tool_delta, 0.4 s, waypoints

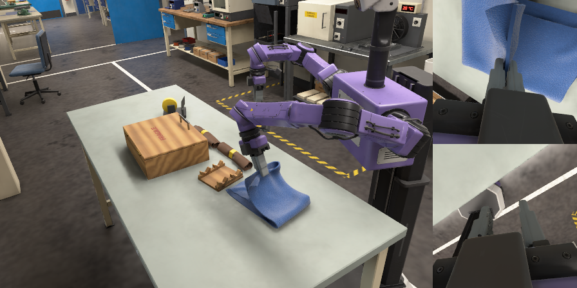R 142 593 1442, 0 100 0, -11 0 99, 40. L 107 659 974, 25 91 -32, -56 41 72, 7. Base. Camera 1644, -4 48 87, 100 8 0

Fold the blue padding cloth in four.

R500501500 L500523489507500500499 B500500500
